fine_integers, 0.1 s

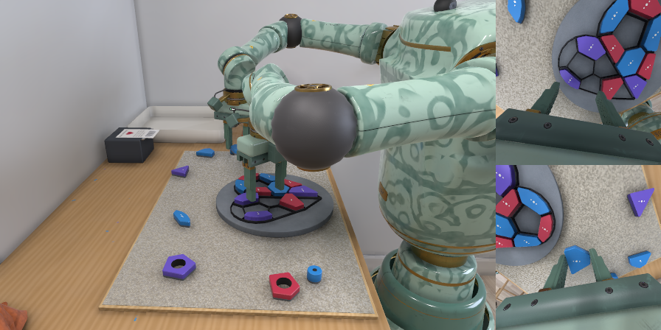R 503 -155 95, 0 -1 -100, 93 -36 1, 40. L 427 85 94, 0 -1 -100, -77 -64 1, 66. Base. Camera 427 756 454, 5 -91 -41, -100 -5 -1
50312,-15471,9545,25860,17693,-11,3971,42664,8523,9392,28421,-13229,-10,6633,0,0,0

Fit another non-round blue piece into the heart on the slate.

47884,-10097,9562,27194,15699,53,2989,46345,12274,9446,29376,-10950,-2,6633,6,-5,-1
